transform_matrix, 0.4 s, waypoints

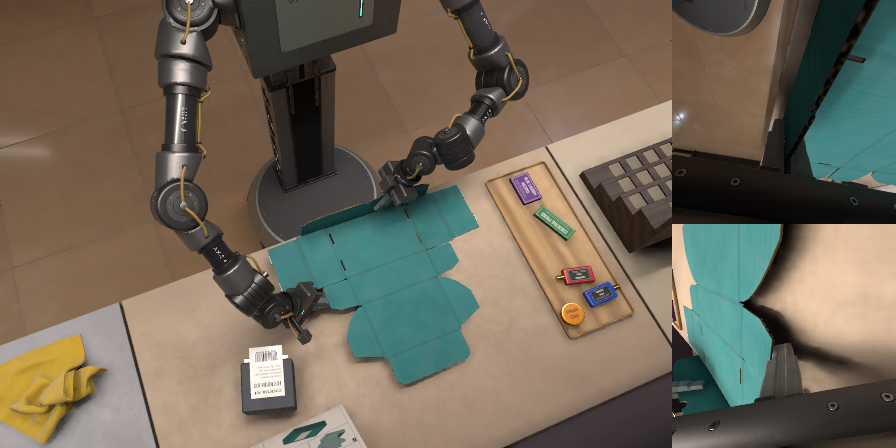R 578 -191 873, 0 68 -74, 34 -69 -64, 0. L 392 36 900, 2 -51 -86, 100 -1 3, 3. Base. Camera 933 -322 2251, -36 16 -92, 39 92 1
right matrix: 0.942 0.336 0.003 0.578 0.245 -0.694 0.677 -0.191 0.230 -0.636 -0.736 0.873; gripper: 0.000
left matrix: 0.018 1.000 0.019 0.392 0.859 -0.006 -0.513 0.036 -0.512 0.026 -0.858 0.900; gripper: 0.003
base: 0.000 0.000 0.000

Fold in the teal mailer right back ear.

right matrix: 0.942 0.334 0.011 0.578 0.243 -0.708 0.663 -0.148 0.230 -0.622 -0.748 0.910
left matrix: 0.015 1.000 0.012 0.390 0.893 -0.008 -0.450 0.031 -0.449 0.018 -0.893 0.889; gripper: 0.000
